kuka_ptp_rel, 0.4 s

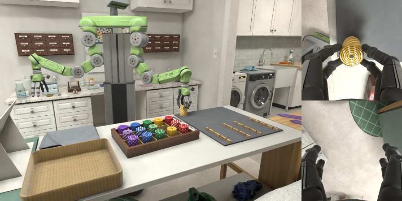R joints 73 -18 66 67 110 158 37, 181 -556 181, 0 0 -100, 100 1 0, 126, tips 18 -74 147, 18 74 147, -18 74 147, -18 -74 147. L joints 60 -12 43 76 128 136 -85, 263 541 80, 0 0 -100, 90 44 0, 40, tips 19 28 146, 18 -28 146, -18 -27 146, -18 27 146. Torso joints 782. Base. Camera 1701 286 535, -96 0 -27, 1 100 -1

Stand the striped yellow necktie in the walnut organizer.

R: PTP_REL {A1 0.02, A2 0.05, A3 -0.05, A4 -0.02, A5 0.03, A6 -0.03, A7 0.01}
L: PTP_REL {A1 -0.08, A2 -1.19, A3 3.81, A4 -0.30, A5 -3.19, A6 4.38, A7 -3.14}
L: GRIP(21.0)
L: SET_thumb({thumb_x 0.0, thumb_y -3.8, thumb_z -2.0})
L: SET_index({index_x 0.0, index_y 5.7, index_z -2.0})
L: SET_middle({middle_x 0.0, middle_y 5.3, middle_z -1.9})
L: SET_ring({ring_x 0.0, ring_y -5.8, ring_z -1.9})
